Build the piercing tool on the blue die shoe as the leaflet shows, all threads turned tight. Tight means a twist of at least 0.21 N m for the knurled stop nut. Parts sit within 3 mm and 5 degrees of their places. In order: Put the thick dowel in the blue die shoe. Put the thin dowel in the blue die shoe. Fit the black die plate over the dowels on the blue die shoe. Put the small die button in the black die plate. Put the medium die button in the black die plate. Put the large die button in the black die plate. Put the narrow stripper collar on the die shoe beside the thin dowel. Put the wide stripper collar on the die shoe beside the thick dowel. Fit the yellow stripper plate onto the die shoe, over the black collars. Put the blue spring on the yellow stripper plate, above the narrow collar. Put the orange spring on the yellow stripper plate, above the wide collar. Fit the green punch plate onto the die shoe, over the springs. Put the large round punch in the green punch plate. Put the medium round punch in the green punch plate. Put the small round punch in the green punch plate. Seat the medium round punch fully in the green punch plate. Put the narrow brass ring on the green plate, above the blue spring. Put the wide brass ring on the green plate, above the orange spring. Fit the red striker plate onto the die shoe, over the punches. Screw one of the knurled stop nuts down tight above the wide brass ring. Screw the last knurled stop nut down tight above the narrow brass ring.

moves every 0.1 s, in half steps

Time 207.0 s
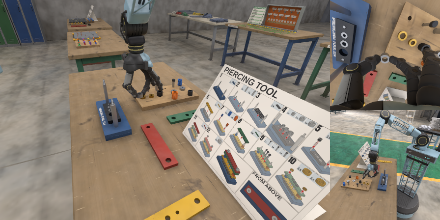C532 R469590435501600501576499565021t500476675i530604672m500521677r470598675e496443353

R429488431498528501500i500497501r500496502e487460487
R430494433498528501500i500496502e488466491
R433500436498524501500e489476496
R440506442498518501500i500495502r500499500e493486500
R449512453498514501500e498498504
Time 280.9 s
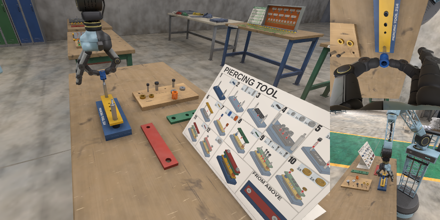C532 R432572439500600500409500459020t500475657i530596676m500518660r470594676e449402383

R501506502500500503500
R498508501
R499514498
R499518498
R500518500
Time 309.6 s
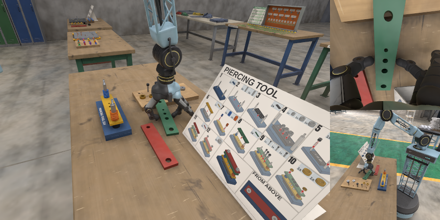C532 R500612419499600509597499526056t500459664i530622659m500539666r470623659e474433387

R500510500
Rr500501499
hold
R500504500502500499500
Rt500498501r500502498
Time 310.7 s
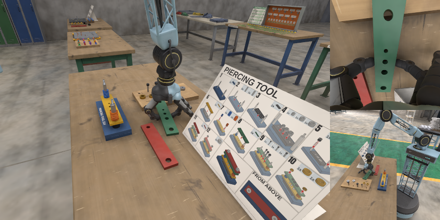C532 R500613419499600509597499526047t500464659i530624657m500534661r470622659e475435387

Rt500502503i500498502m500493498r500501499
Rt500508501i500493506m500485495r500497502
Rt500513498m500479492r500493505
Ri500492506r500492506
Rt500514493i500492506m500479491r500494504
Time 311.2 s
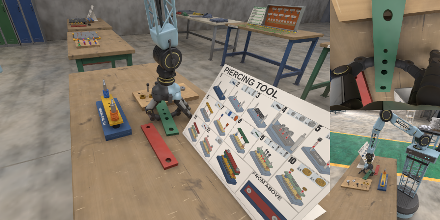C532 R500613419499600509597499526044t500464661i530618663m500532660r470613666e475434387

Rt500513491i500492506r500496503
Ri500492505
Rt500513492i500492505r500497502
Ri500492505r500496503
Rt500513494i500492505
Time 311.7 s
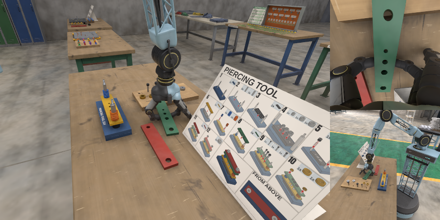C532 R500613419500600509596497526044t500465659i530606671m500532660r470612668e474434388

R498494501i500492504
R497486500
R497476500
R497462500i500495502
R496452501
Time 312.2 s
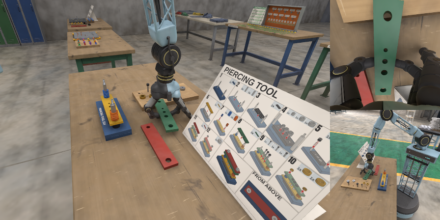C532 R499610419499600509597498526044t500465659i530598675m500532660r470608670e473431387

R483438501498498501500
R469434499
R457432500497496500500
R443432498497494500500
R432432500497494500500
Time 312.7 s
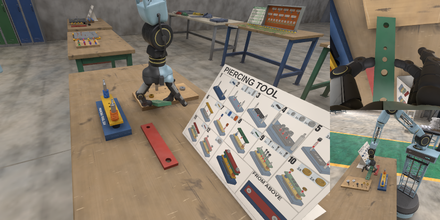C532 R490594419499600508596498529044t500465659i530596676m500532660r470608670e462416386

R423432499494494499500
R419434500494492499500
R416438502494492499500
R414440500494492499500
R414442500496492498500
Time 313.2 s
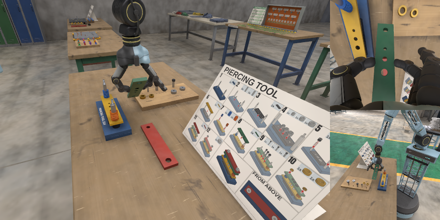C532 R468578418501600504593498536044t500465659i530596676m500532660r470608670e440400389

R414444500496492498500
R415450498496494501500
R419460500496496501500
R429474499497496500500
R448500502
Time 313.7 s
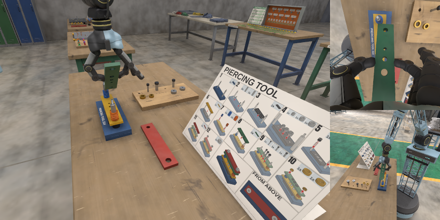C532 R446567418502600501591498541044t500465659i530596676m500532660r470608670e419389388

R470524500498498501500
R490534500
R497530500
R496524505
R497522510
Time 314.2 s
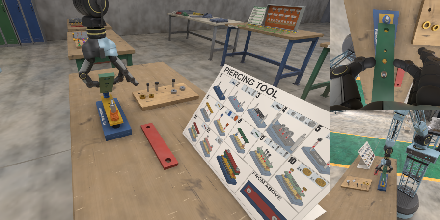C532 R442574417501600501591498541042t500465658i530596676m500530660r470608670e422394393

hold
R500508500t500510498i500499501m500490498
Rt500493504i500507497m500509508r500504497
Rt500495505i500529481m500507509r500516487
Rt500498504m500504507r500516487
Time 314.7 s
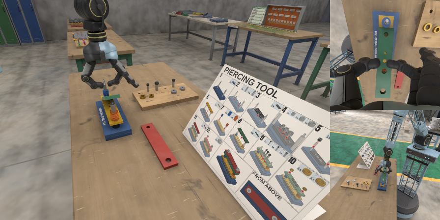C532 R442577418501600501591499541019t500474657i530604672m500516658r470611668e422396395

Rt500505501
Rt500509500m500495500
Rt500508500m500495500
Rm500495500
Rt500504500m500495500
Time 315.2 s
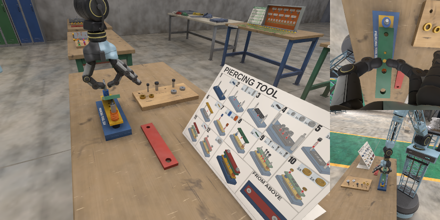C532 R442577418501600501591499541007t500482658i530624657m500512660r470621660e422396395

Rt500504500m500495500
Rt500504500
R500500500499500498500t500500499m500506500r500505496
R502502499492500496500t500495500m500510500
R500504497484500492500t500491500m500513500r500503497e441514541
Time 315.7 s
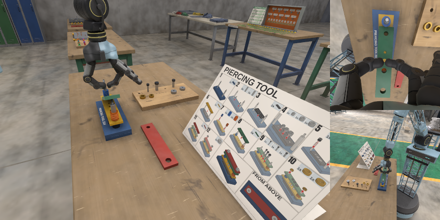C532 R442577418502600498591499541005t500484658i530624657m500512660r470624658e419396397

R499504498480502490500t500489500m500513500
R502504499480502490500t500488500m500513500
R502502499480500490500t500488500m500512500
R502502499480500490500t500487502m500512502
R502504499480500490500t500488506m500511506
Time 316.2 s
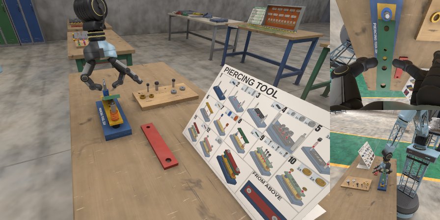C532 R443578417510598480591499541039t500468658i530624657m500530660r470625657e401402409

R502504499479500489500
R502504499479502489500t500495504
R500504497480502490500
R502504496481500492500
R503504498484500492500
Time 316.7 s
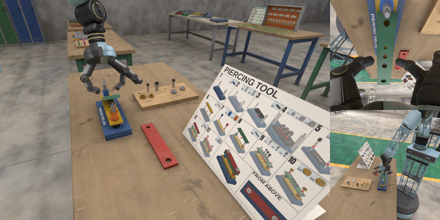C532 R443579415517591463592499540056t500459664i530624657m500538666r470625657e386412418

hold
R499502498496500498500
hold
hold
hold
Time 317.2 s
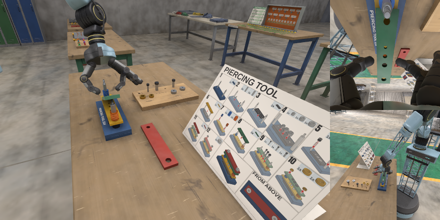C532 R444579415519589459592499540055t500460664i530624657m500538666r470625657e383415420

hold
R502500499
R505510496
R507520492
R506528488
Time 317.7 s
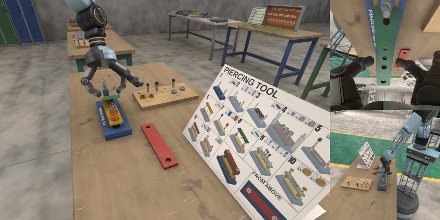C532 R444582414519589459592499540055t500460664i530624657m500538666r470625657e384416422

R506530485498498501500
R506524488
R504516492501500502500
hold
hold
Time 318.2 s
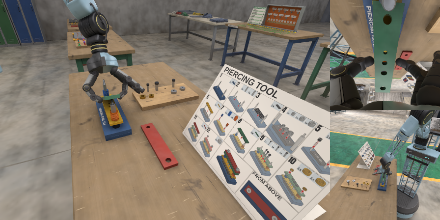C532 R445587412519589458591500540055t500460664i530624657m500538666r470625657e387420424

R500500500
hold
Rt500502497m500498497
Rt500505494m500495494
hold
Rm500496497
Rt500497503m500501500
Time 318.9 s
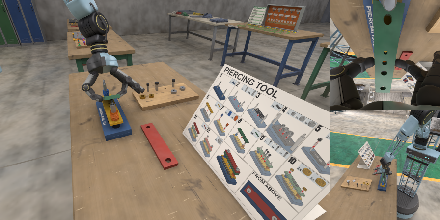C532 R445587412519589459592500540047t500463659i530624657m500534661r470625657e387420424

Rt500502503i500497502m500493498r500497503
Rt500508502i500494505m500485495r500493506
Rt500514498i500492506m500479492
Ri500492506r500492506
Rt500514492i500492506m500479490r500492506
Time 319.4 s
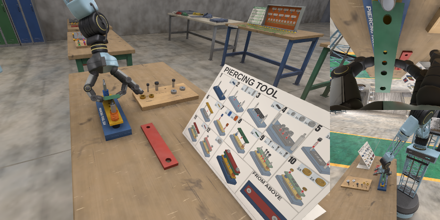C532 R445587412518589458592500540044t500464662i530617663m500531660r470618663e387420424

Rt500514490i500492505r500492506
Rt500514491i500492505r500492505
Rt500513492i500492505m500479491r500492505
Ri500494504r500492505
R500496500i500494504r500492505
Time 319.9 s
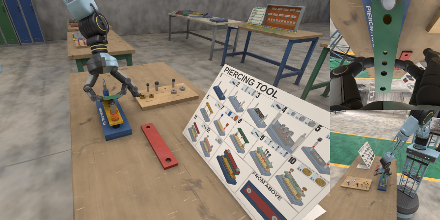C532 R446587411519589459591499540044t500464659i530606670m500531660r470606671e387421424

R499494498i500493504r500492505
R501490494500498500500i500493504r500494503
R503486490500496500500t500513494i500493504
R504480489
R505474491501498502500i500496502r500498501
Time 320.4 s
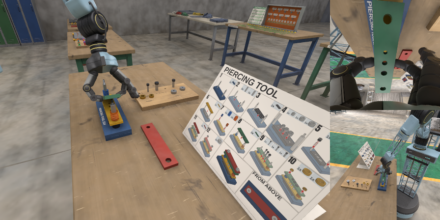C532 R446586410520589459591499542044t500464659i530596676m500531660r470598675e387419423

R504464492505500504500
R504462492508500504500
R502466493512500506500
R500470497515500506500
R502470499519500508500
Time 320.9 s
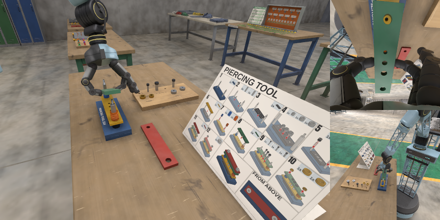C532 R447578408516593467591499542044t500464659i530594676m500531660r470596676e393408415

R499472498520500510500
R498478501521502511500
R498482504521502511500
R498484504520500510500
R498488504520500510500
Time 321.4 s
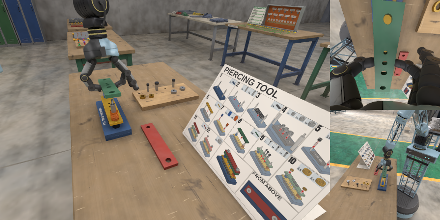C532 R446574409508599485591499542044t500464659i530594676m500531660r470596676e409396401

R498492504517500509500
R498492504516500508500
R498494504513500507500
R497496502509502505500
R500496503505502504500
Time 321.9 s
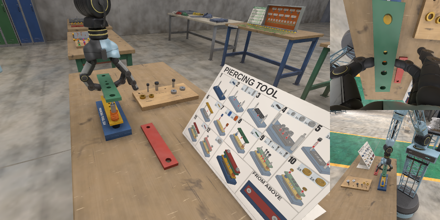C532 R446574411502600498591499542044t500464659i530594676m500531660r470596676e424393391

R500496503504500502500m500478489r500499500
hold
R500494500501500502500
hold
hold
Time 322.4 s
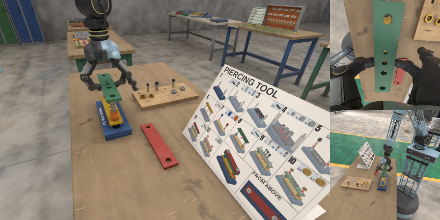C532 R446574411501600500591499542044t500464659i530594676m500531660r470595676e426393389

R499494498
hold
hold
hold
R496496508
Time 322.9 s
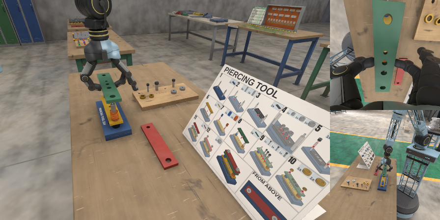C532 R446574411501600500591499542044t500464659i530594676m500531660r470595676e427393389

R491498517500500497500
R487502525
R484502528501498494500
R489500521
R491498515
